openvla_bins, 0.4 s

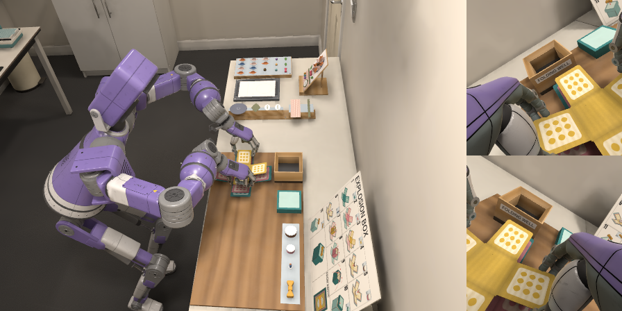R 28 103 1600, 10 63 77, 99 1 -14, 51, tips 15 14 125, 24 82 126, 7 78 125, -10 40 65. L 45 -12 1711, 8 77 63, -99 -1 14, 52, tips 15 -13 125, 24 -81 125, 6 -80 125, -10 -41 61. Base. Camera 1269, -10 -70 -71

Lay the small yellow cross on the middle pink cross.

128 128 128 129 128 127 130 128 128 128 128 128 128 128 128 128 128 128 128 128 128 128 128 128 128 99 128 128 128 128 128 128 128 128 128 128 128 128 128 130 130
